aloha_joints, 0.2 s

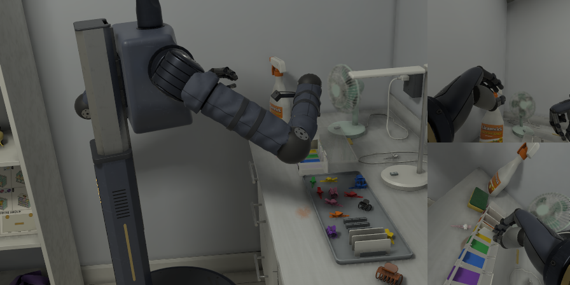R joints 51 25 -60 97 60 -63 -14, 525 14 96, 10 3 -99, 33 94 6, 0, tips 15 41 125, 23 53 126, 6 54 125, -10 42 56, -22 42 51. L joints -50 20 8 137 24 27 27, 354 242 231, 89 -43 -13, -32 -40 -86, 15, tips 15 -32 124, 21 -62 125, 4 -62 125, -13 -62 121, -28 -64 109. Torso joints 660. Base. Camera -164 -1438 753, 23 89 -39, 96 -28 -8
[-0.872, 0.346, 0.137, 2.393, 0.426, 0.476, 0.468, 0.15, 0.015, -0.032, 0.124, 0.021, -0.062, 0.125, 0.004, -0.062, 0.125, -0.013, -0.062, 0.121, -0.028, -0.064, 0.109, 0.890, 0.434, -1.050, 1.698, 1.054, -1.091, -0.240, 0.00, 0.015, 0.041, 0.125, 0.023, 0.053, 0.126, 0.006, 0.054, 0.125, -0.010, 0.042, 0.056, -0.022, 0.042, 0.051, 0.660, 0.000, 0.000, 0.000]

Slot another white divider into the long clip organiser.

[-0.872, 0.346, 0.137, 2.393, 0.426, 0.477, 0.468, 0.15, 0.015, -0.032, 0.124, 0.021, -0.062, 0.125, 0.004, -0.062, 0.125, -0.013, -0.062, 0.121, -0.028, -0.064, 0.109, 0.884, 0.435, -1.049, 1.695, 1.052, -1.088, -0.234, 0.00, 0.016, 0.053, 0.121, 0.022, 0.046, 0.123, 0.006, 0.049, 0.122, -0.010, 0.042, 0.057, -0.021, 0.041, 0.051, 0.660, 0.000, 0.000, 0.000]
